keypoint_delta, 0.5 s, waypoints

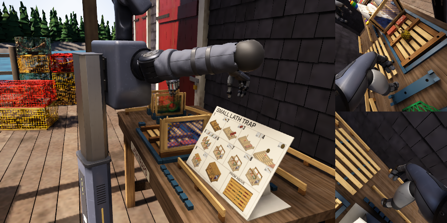R 320 234 1131, -2 100 -1, 83 2 56, 59, tips 15 10 124, 24 84 125, 6 84 125, -10 41 66, -22 39 59. L 30 327 1617, 7 100 7, -30 -5 95, 32, tips 15 -23 124, 23 -70 125, 6 -71 125, -10 -41 66, -21 -39 59. Base. Camera 545, 0 27 96, 100 -2 0

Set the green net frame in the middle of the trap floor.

R500500500496500498504500503t500500500i500500500m500500500r500500500l500500500 L479506645513494520519499513i500500500m500500500r500500500l500500500 B500500500
